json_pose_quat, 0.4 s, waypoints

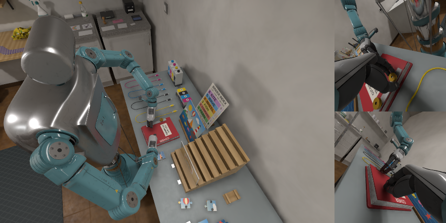R 325 35 36, 9 50 -86, 16 84 51, 0, tips 15 49 121, 24 51 126, 6 53 126. L 310 163 46, -1 1 -100, 9 100 1, 30, tips 15 -24 124, 24 -69 125, 6 -69 125. Base. Camera 362 -462 1020, 6 59 -80, 100 -8 1
{"right": {"position": [0.325, 0.035, 0.036], "rotation": [0.024, 0.090, 0.960, 0.265], "gripper": 0.000, "thumb": [0.015, 0.049, 0.121], "index": [0.024, 0.051, 0.126], "middle": [0.006, 0.053, 0.126]}, "left": {"position": [0.310, 0.163, 0.046], "rotation": [0.004, -0.047, -0.999, -0.007], "gripper": 0.030, "thumb": [0.015, -0.024, 0.124], "index": [0.024, -0.069, 0.125], "middle": [0.006, -0.069, 0.125]}, "base": [0.000, 0.000, 0.000]}

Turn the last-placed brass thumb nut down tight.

{"right": {"position": [0.324, 0.033, 0.029], "rotation": [0.023, 0.093, 0.961, 0.258], "thumb": [0.016, 0.047, 0.122], "index": [0.023, 0.047, 0.124], "middle": [0.006, 0.047, 0.123]}, "left": {"position": [0.309, 0.161, 0.046], "rotation": [0.002, 0.330, -0.944, 0.000], "thumb": [0.016, -0.024, 0.124], "middle": [0.007, -0.070, 0.125]}}
